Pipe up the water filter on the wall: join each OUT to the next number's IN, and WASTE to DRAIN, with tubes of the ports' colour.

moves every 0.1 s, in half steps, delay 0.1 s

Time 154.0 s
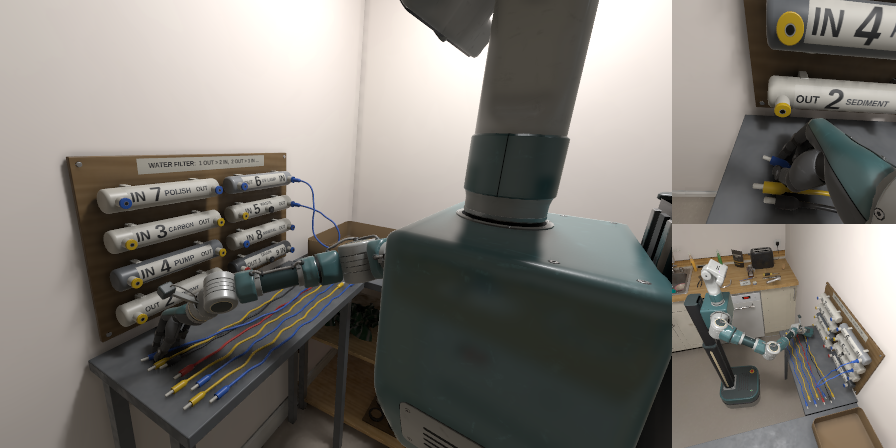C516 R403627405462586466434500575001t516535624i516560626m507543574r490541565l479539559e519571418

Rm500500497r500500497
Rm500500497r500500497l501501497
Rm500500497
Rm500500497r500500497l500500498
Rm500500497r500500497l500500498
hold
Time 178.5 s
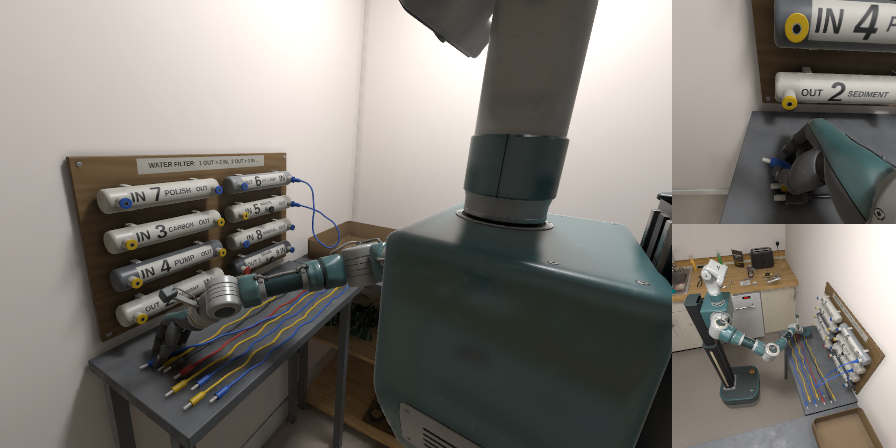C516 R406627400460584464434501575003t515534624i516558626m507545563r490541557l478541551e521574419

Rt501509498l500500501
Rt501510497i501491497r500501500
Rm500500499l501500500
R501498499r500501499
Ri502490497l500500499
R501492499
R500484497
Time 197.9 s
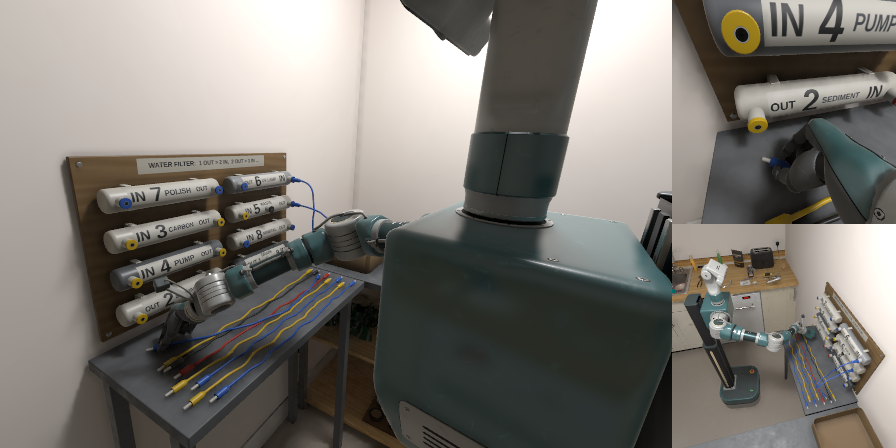C516 R402626412453585475456502590002t515535625i516559626m506545563r490543557l478542551e511556419

hold
R501498499t502510497i502489496
hold
R501498499t501511497r500500499
R501496499m500500499
R504492496
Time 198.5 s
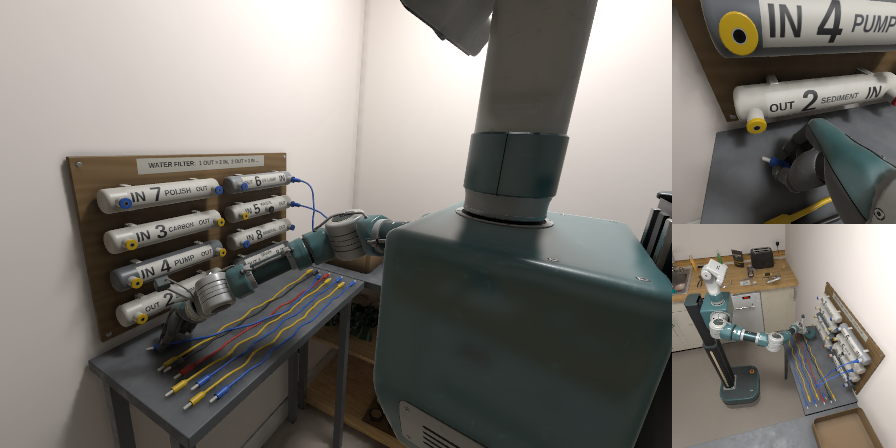C516 R402626412453585475456502590002t516535625i516558626m506545563r490543556l478542551e511556419

R509486492
R513478490
R517470492500502500500
R519464493500506500500e510476513
R523458495499508499500
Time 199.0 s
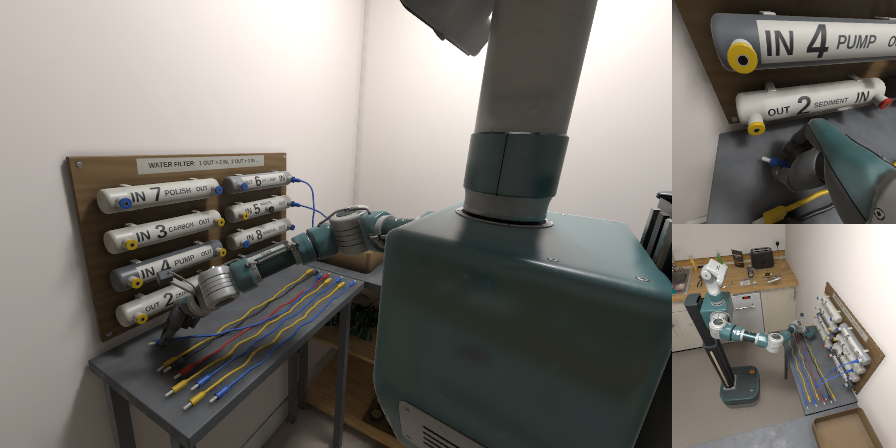C516 R405621411452584475457502590002t516535625i516558626m506545563r490543556l478541551e514553422

R525452503496512499500
R525448512494514497500
R526442522494516497500
R526438527494518497500e518466516
R528438532493520498500e522462517
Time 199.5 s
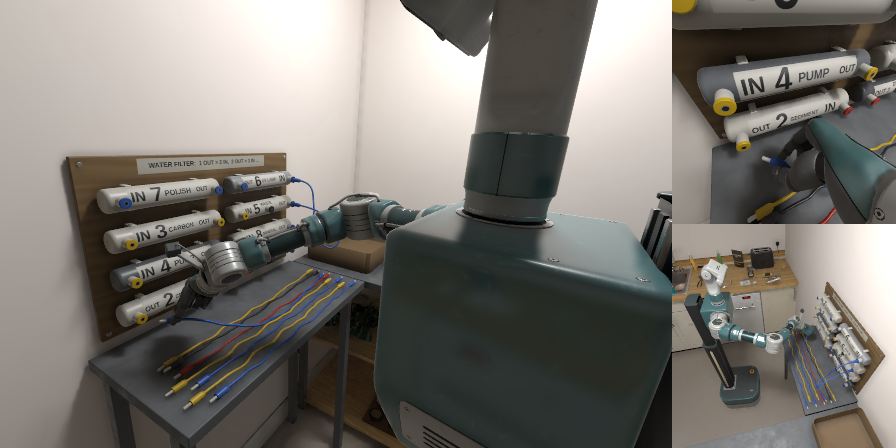C516 R412607414451584478469507595002t516535625i516558626m506545563r490543556l478541551e519546426

R525438532492520497500e518466513
R525438532492522497500e517468512
R525436532492522497500e515468510
R526440527493522496500e515470507
R525436529493524496500t502512496i502489496
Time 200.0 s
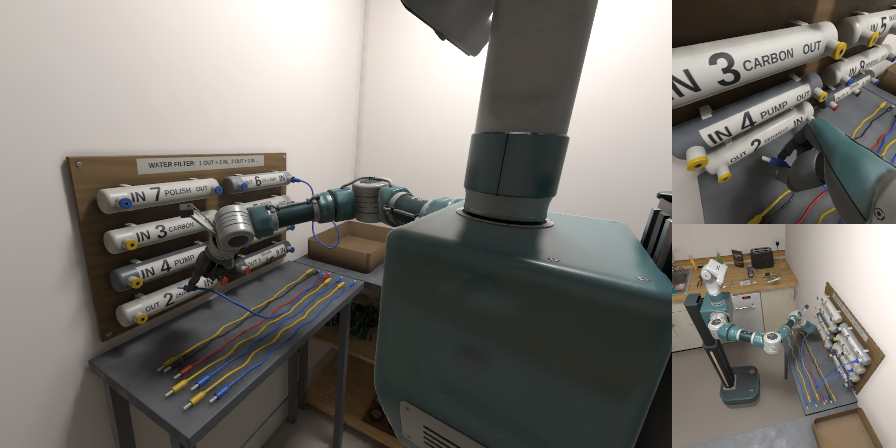C516 R419590423448583482489515598002t516535625i516558626m506545563r490543556l478541551e525537430

R524440527493526496500t501511497i501490497
R522436526493526498500
R525438526493524498500
R526436527493524498500e510470502
R526436527496524499500e511466500
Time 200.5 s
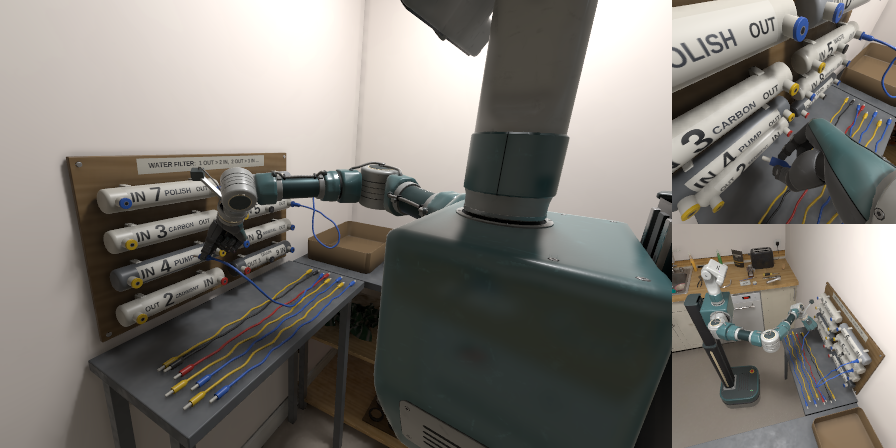C516 R425574432446583488512522597002t515535625i516559626m506545563r490543556l478541551e528529432

R525436526497524500500e510466499
R526436527497522500500
R526436530497522500500
R526438530499522501500
R525440529499522501500
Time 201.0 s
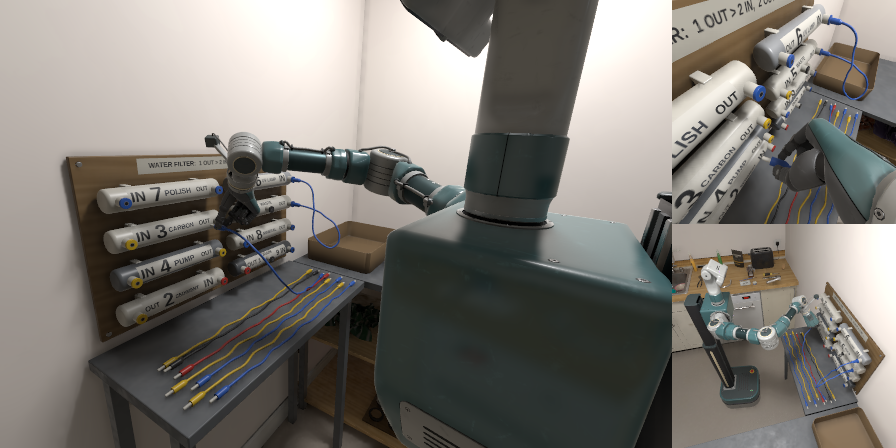C516 R433557440444583497532525591002t515535625i516559626m506545563r490543556l478541551e532520432

R522442526500520500500
R519446526500518500500
R514450526501516501500
R509458524501516501500e495476491
R498470521500514500500
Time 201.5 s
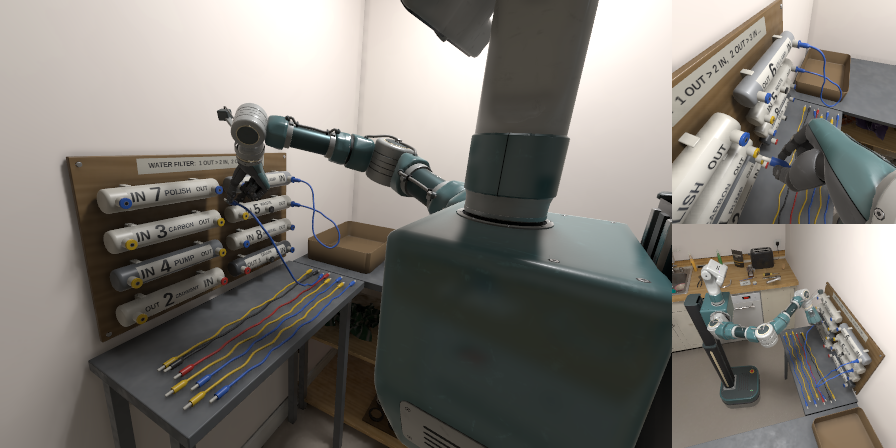C516 R438543449443582506547526584002t515535625i516559626m506545563r490543556l478541551e533515431

R488480517500510500500
R483490514500506500500
R483494508500504500500
hold
hold
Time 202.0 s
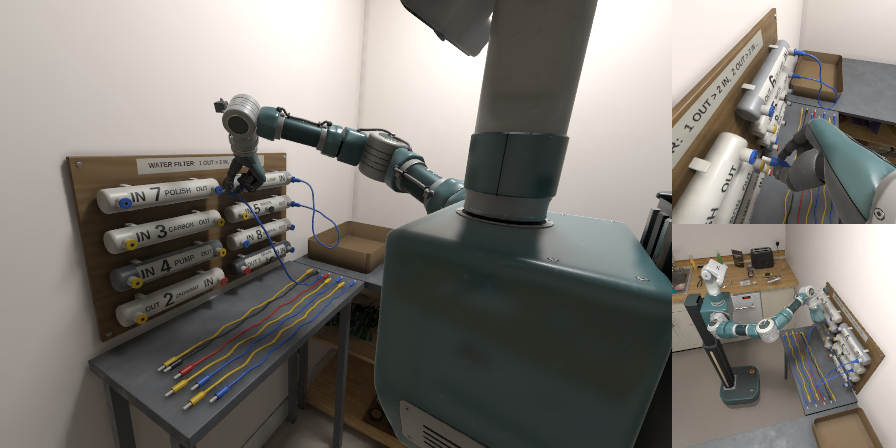C516 R435539454444582510553527580002t515535625i516559626m506545563r490543556l478541551e528512428

R501498496501500501500
hold
R500500497
hold
hold
